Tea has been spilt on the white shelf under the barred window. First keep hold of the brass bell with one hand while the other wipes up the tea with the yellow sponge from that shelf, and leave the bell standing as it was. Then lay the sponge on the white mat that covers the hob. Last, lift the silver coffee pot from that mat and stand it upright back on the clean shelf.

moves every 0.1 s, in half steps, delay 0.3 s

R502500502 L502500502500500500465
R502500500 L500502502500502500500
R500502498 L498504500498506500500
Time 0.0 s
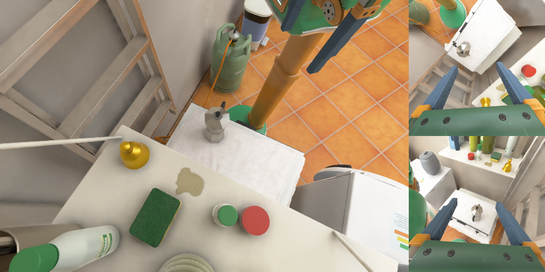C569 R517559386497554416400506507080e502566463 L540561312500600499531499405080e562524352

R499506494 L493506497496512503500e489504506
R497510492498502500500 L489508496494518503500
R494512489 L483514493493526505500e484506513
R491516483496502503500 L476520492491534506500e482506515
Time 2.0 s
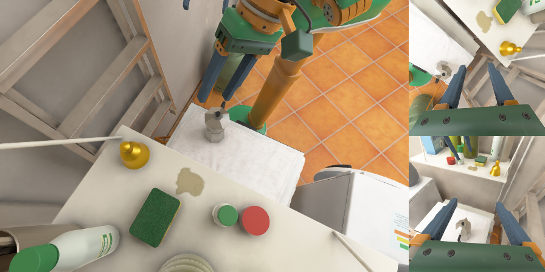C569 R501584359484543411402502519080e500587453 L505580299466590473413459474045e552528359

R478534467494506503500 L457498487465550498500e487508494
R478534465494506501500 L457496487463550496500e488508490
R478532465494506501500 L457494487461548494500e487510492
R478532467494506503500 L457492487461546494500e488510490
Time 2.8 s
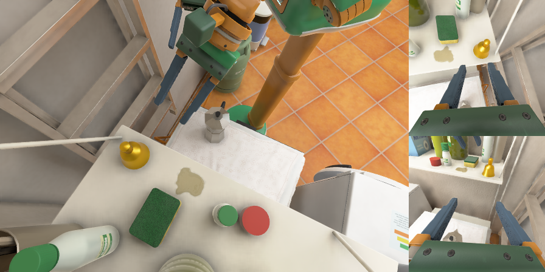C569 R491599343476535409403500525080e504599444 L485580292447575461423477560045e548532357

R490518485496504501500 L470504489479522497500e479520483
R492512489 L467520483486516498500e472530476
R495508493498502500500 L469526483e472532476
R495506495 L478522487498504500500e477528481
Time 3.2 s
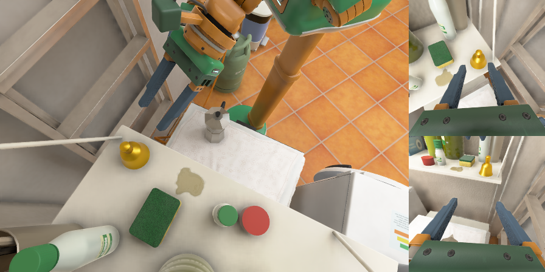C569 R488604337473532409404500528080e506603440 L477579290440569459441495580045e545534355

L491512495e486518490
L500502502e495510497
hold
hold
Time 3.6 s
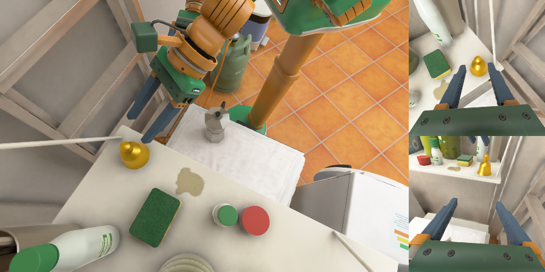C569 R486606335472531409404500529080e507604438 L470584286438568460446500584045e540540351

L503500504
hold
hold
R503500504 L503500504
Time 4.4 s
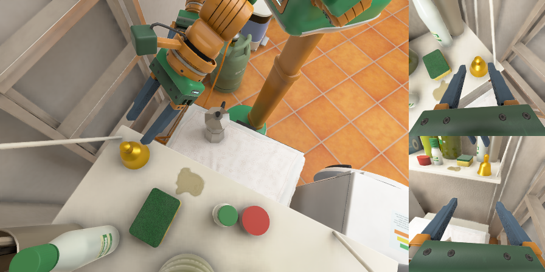C569 R486606335472531409404500529080e507604438 L470584286438567460446500584045e539540351

L496508501
L489518496
L478532489498500502500e477536483
L469542483e470552479
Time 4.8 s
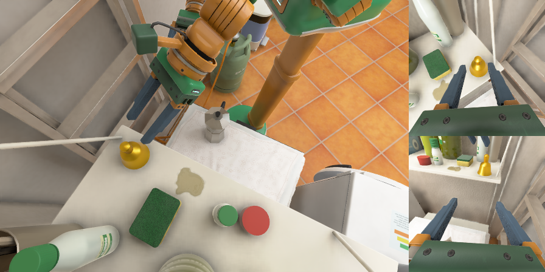C569 R486606335472531409404500529080e507604438 L470584286438567460446500584045e540540351

L469542481e473556472
L471534482
L478524487
L487516492
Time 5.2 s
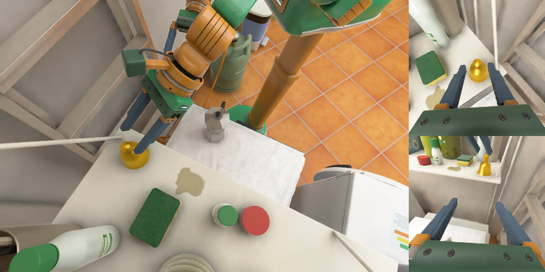C569 R486606335472531409404500529080e507604438 L464592283437567460446500584045e535547347

L496508499
hold
hold
L505498505498500500460
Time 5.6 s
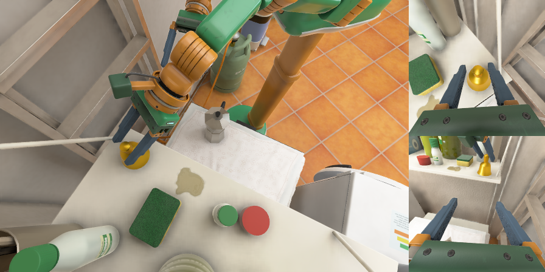C569 R486606335472531409404500529080e507604438 L459597279438567460446500584045e533556341

L505500503500500500460
L505500503500500500470
hold
hold
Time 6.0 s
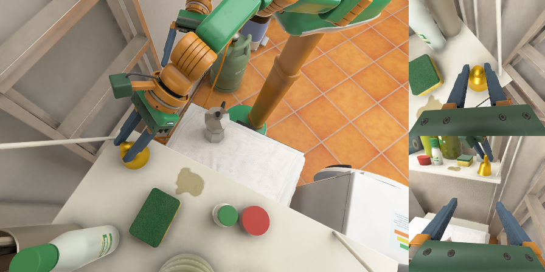C569 R486606335472531409404500529080e507604438 L459597280437567459446500584021e533556341

hold
hold
hold
L507500505
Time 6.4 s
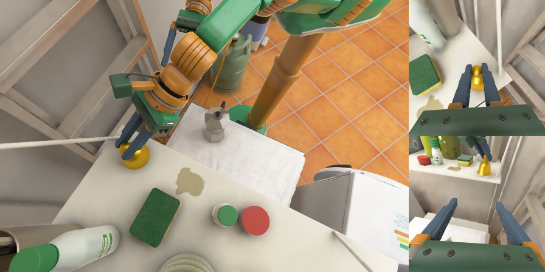C569 R486606335472531409404500529080e507604438 L459597280437567459446500584019e533556341

hold
hold
hold
L509490505
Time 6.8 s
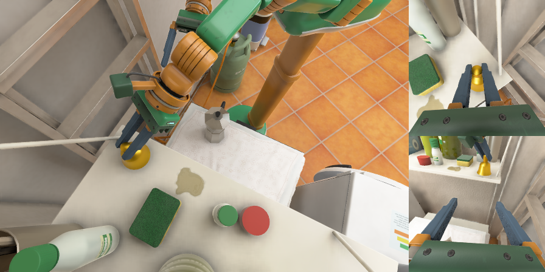C569 R486606335472531409404500529080e507604438 L460597280437566459446500584019e533556341

L513476508
L518456513500504500500
L522446521500508500500
L516454536500516500500
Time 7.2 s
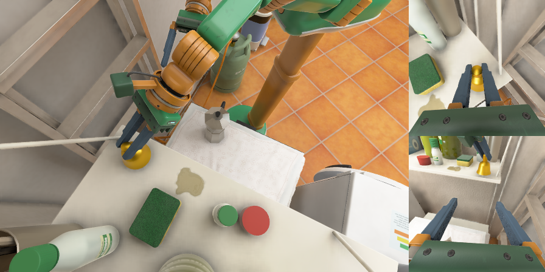C569 R486606335472531409404500529080e507604438 L460596280437567460446500584019e533555342

L506470550500526500500e508480513
L497486559500532500500e504488513
L496500563500536500500e502492514
L505512570500538500500
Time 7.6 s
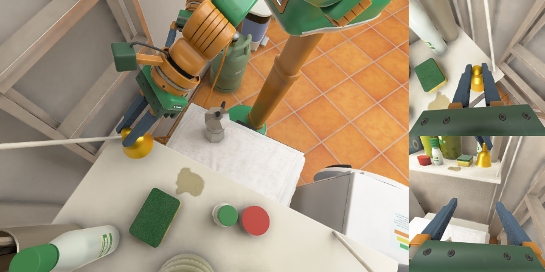C569 R487606335472531409404500529080e507604438 L463586285434567465454500589019e536548345

L520522576500538500500
L538534581502538500500
L552546585502538498500
L556550582502536498500
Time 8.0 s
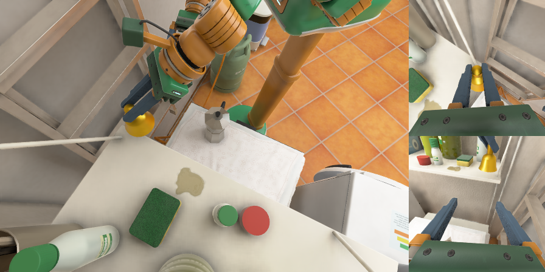C569 R486606335472531409404500529080e507604438 L463587298427566484479500598019e537544349

L553550575502534498500
L545544564502530498500
L534532549502522498500
L524522535500516498500
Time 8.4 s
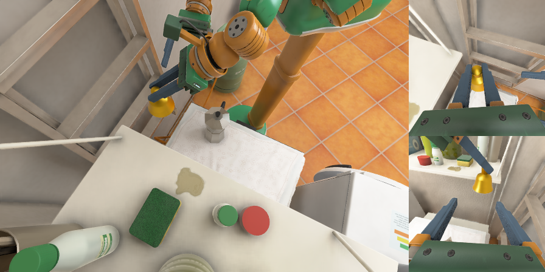C569 R487606335472531409404500529080e507604438 L473597315425566504505500600019e541538354

L516514524500510498500
L510506513
hold
hold
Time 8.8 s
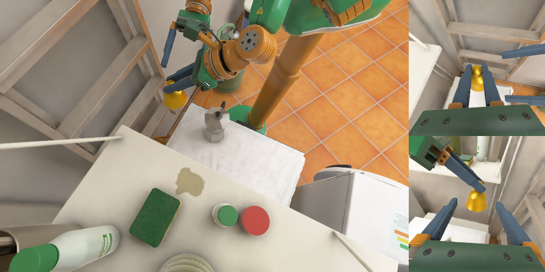C569 R486606335472531409404500529080e507604438 L479603324427567515520500598019e542537355

hold
hold
hold
L500500502
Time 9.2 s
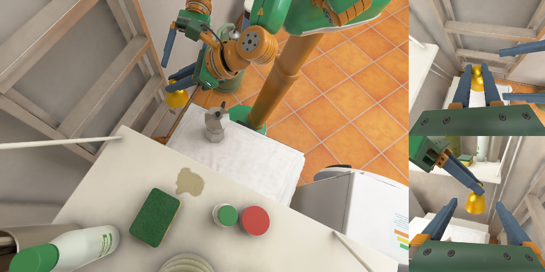C569 R486606335472531409404500529080e507604438 L480603324427567515521500598019e542537355

hold
hold
hold
R499504494
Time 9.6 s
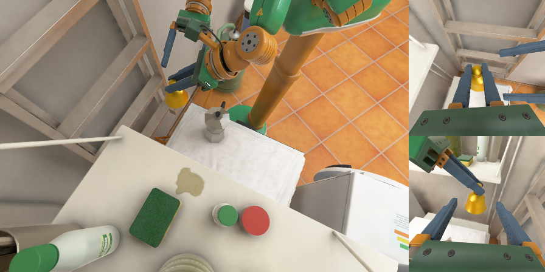C569 R486606335472531409404500529080e507604438 L480604324427567515521500598019e542537355

R495510483
R491518469
R487522458 L502498502
R486520454
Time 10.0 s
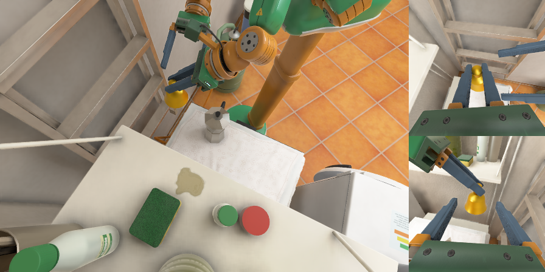C569 R486607334472531409404500529080e507604437 L480604324427567515520500598019e542537355

R489516455
R492512465
R496508478498502500500
R499502492
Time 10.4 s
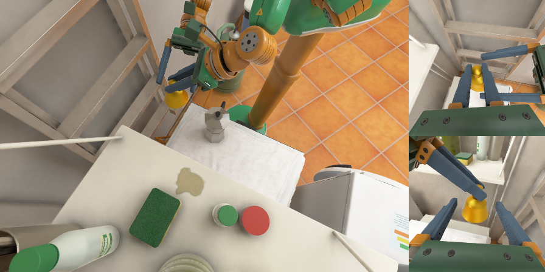C569 R483611324472531409404500529080e509603429 L479603324427567515520500598019e542537355

hold
hold
R501500504500500500460
R503500504500500500460
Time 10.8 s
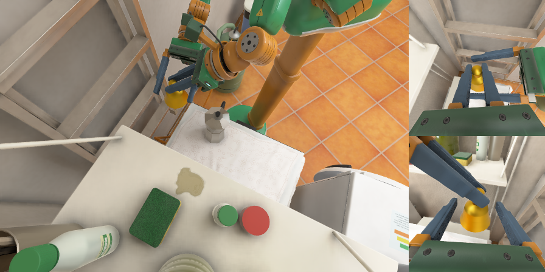C569 R481613319472530409405500530080e510601424 L480603324427567515520500598019e542537355

R503498504500500500460
R503498504500500500460
R503498506500500500490
R503498506500500500490
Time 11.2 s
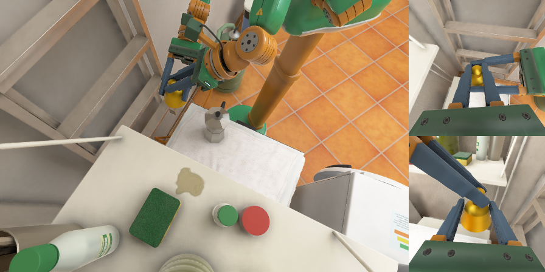C569 R481613320472531409405500530051e510601423 L479603324427567516521500598019e542537355

R503498504500500500490
hold
hold
hold
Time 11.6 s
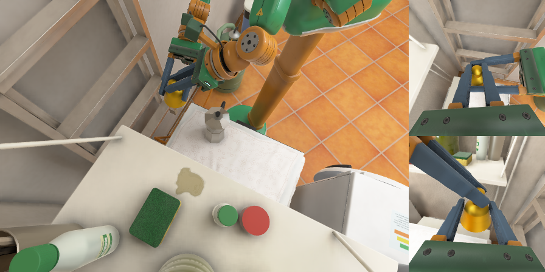C569 R481613320472531409404500530051e510601423 L480603324427567516520499598019e542537355

hold
hold
R501498506
L503500504500500500526
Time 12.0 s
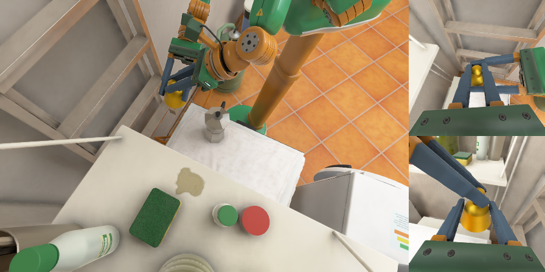C569 R481613319472531409404500530051e510601423 L480603324427567516520500598019e542537355

hold
R503498504
hold
L503498504
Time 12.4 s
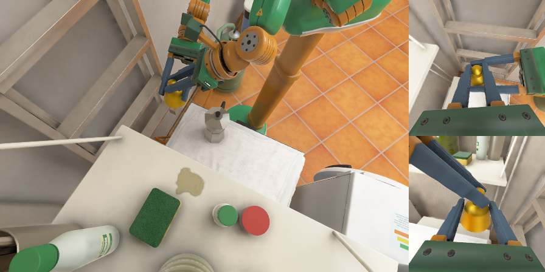C569 R481613320472531409404500530051e510601423 L480603324427567516520499598032e542537355

L507488503
L514476502
L524458496
L529446491498498500535
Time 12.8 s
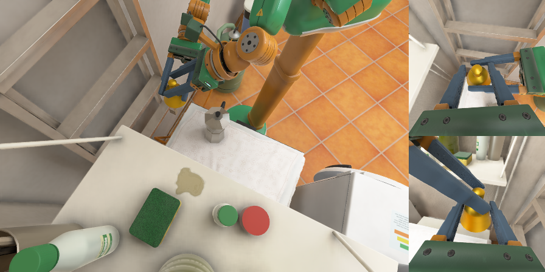C569 R481613320472531409404500530051e510601423 L480603324427567516520499598045e542537355

L521450478498490502500
L506462465499484504500
L487480447497476507500
L475494435495470509500
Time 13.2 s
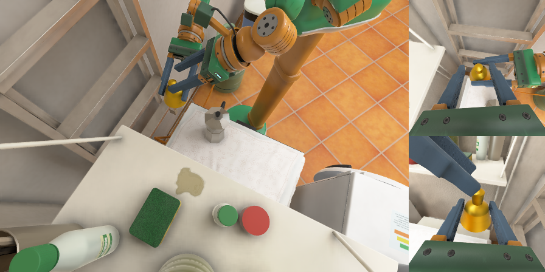C569 R481613320472531409404500530051e510601423 L484594322427567514519500598060e546533357

L470498428495464509500
L470496426493462509500
L472496428494462511500e484520486
L476496429494462511500e483520484
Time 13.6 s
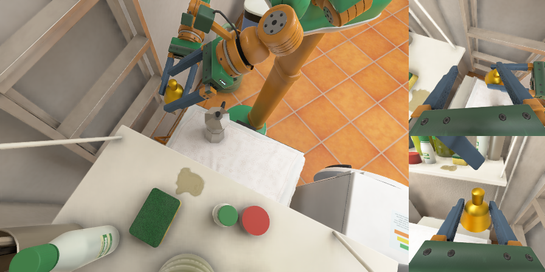C569 R481613320472531409404500530051e510601423 L481590309423563498500502600080e546533355

L483498430494462511500
L489502433493462509500
L494504438493462509500
L499504441494462511500
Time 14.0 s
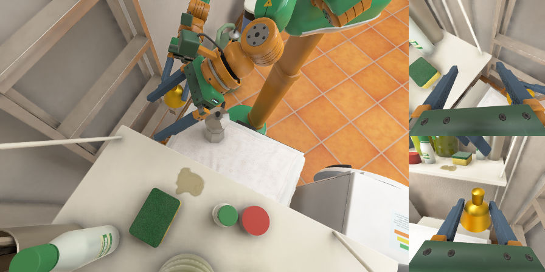C569 R481613320472531409405500530051e510601423 L475590293422557475473505596080e542537352

L507506444494460511500
L514510447493460509500
L519512452493462509500
L523512456493462509500
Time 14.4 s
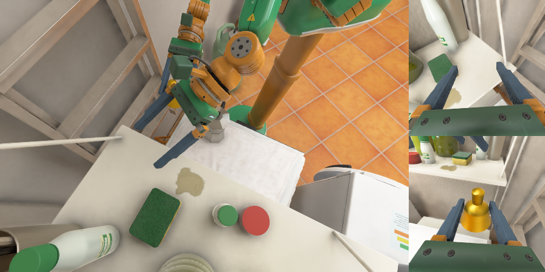C569 R481613320472531409404500530051e510601423 L473591279428550452447505585080e538542351

L529514457493462509500
L532514460493464509500
L531514469495468507500
L528512475497474507500
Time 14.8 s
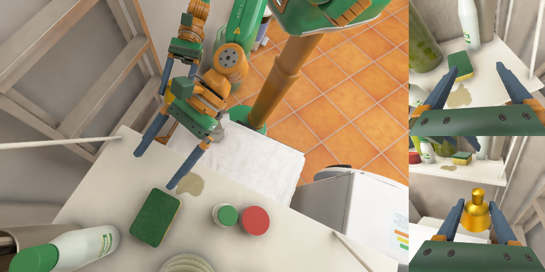C569 R481613320472531409405500530051e510601423 L477593267441544432425504566080e533549353

L520506485497482505500
L513502492496488503500
hold
L505500503
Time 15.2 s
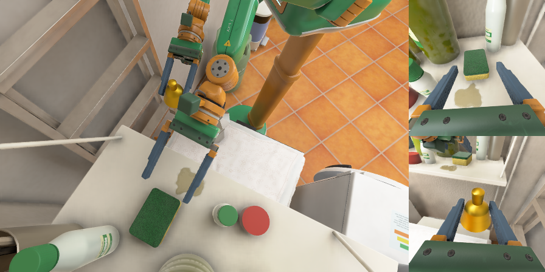C569 R481613320472531409404500530051e510601423 L482596260455539420413500549080e530556353

hold
hold
hold
hold
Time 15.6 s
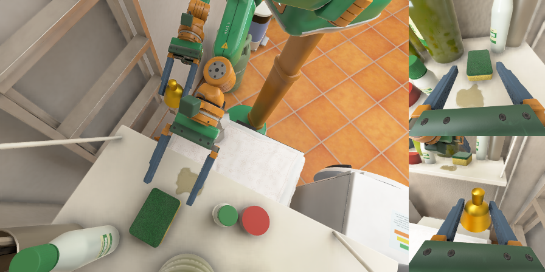C569 R481613320472531409404500530051e510601424 L483596259458538418411500546080e529558353

hold
hold
L500504498
L492510489
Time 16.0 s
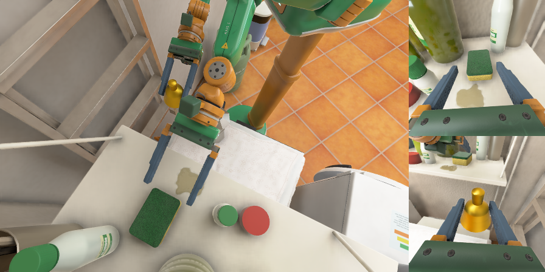C569 R481613320472531409404500530051e510601423 L483596259458538418411500546080e529558353

L482520475500502502500
L476528465500504502500
L478530465
L483528470
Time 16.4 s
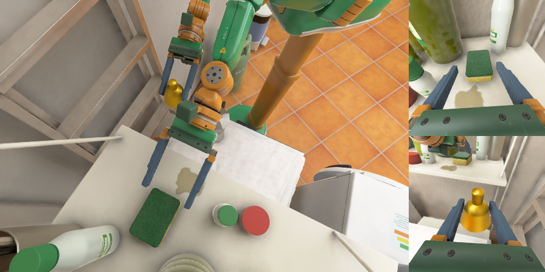C569 R481613320472531409404500530051e510601423 L481598257458538418411500546080e529559351

L489520480
L494512489
L499504496
hold
